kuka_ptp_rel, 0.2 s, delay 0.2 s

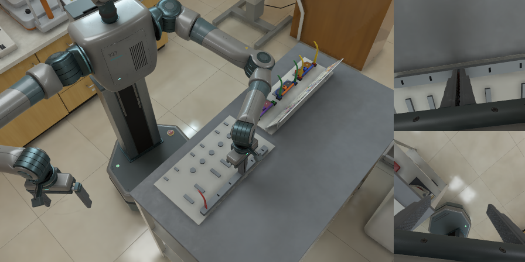R joints 112 73 -98 109 -79 101 -103, 503 -469 266, 0 1 -100, -64 -77 0, 128. L joints 74 26 -78 86 73 -92 67, 675 136 47, 3 1 -100, 16 -99 0, 4. Torso joints 738. Base. Camera 1179 -359 1316, -50 30 -81, 59 80 -7

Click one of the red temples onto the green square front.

L: PTP_REL {A1 0.85, A2 0.07, A3 0.46, A4 0.51, A5 0.71, A6 -1.01, A7 0.32}
L: GRIP(0.0)
